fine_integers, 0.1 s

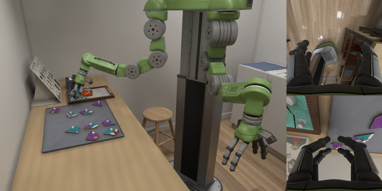R 430 -599 78, 48 -12 -87, 21 98 -2, 18, tips 18 -17 146, 18 17 147, -18 17 146, -18 -17 146. L 336 464 97, 0 0 -100, 93 -36 0, 126, tips 18 74 147, 18 -74 147, -18 -74 147, -18 74 147. Base. Camera 1050 674 601, -66 -66 -37, -71 71 -1
42957,-59907,7833,2671,26111,-929,1751,1837,-1682,14635,1842,1669,14677,-1842,1671,14629,-1842,-1671,14628,33621,46394,9697,-25861,-17821,-26,12610,1842,7400,14657,1842,-7408,14654,-1842,-7408,14654,-1842,7408,14653,0,0,0

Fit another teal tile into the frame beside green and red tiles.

46721,-54844,7881,5528,25666,-1627,1748,1837,-1685,14631,1842,1681,14673,-1842,1614,14626,-1842,-1610,14624,33616,46412,9691,-25875,-17833,-7,12610,1842,7401,14657,1842,-7409,14653,-1842,-7409,14653,-1842,7408,14653,5,5,3
